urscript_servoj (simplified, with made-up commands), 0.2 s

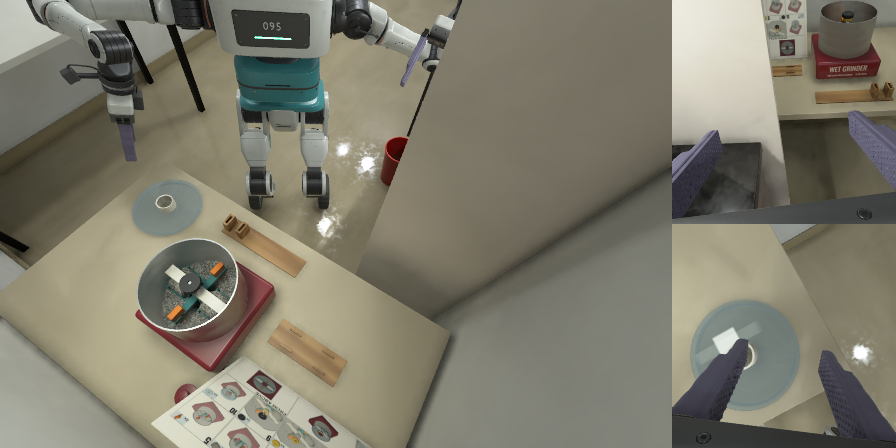R joints 115 73 -104 122 -96 98 119, 412 -383 953, 19 -25 -95, -94 -31 -11, 72. L joints -5 66 60 119 -74 91 -5, 393 392 1137, 72 -46 -52, -50 -86 6, 128. Torso joints 301. Base. Camera 1035 78 1627, -48 10 -87, 6 99 8
right: servoj([2.0125, 1.2713, -1.8089, 2.1298, -1.6781, 1.7152, 2.0827])
right: rq_move(112)
left: servoj([-0.0849, 1.1576, 1.0550, 2.0793, -1.2918, 1.5839, -0.0846])
left: rq_move(0)
set_torso([0.301])
set_base([0.000, 0.000, 0.0000])

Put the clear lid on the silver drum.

right: servoj([1.9598, 1.2420, -1.8443, 2.1978, -1.8161, 1.6622, 2.0603])
set_base([0.000, 0.000, 0.0001])
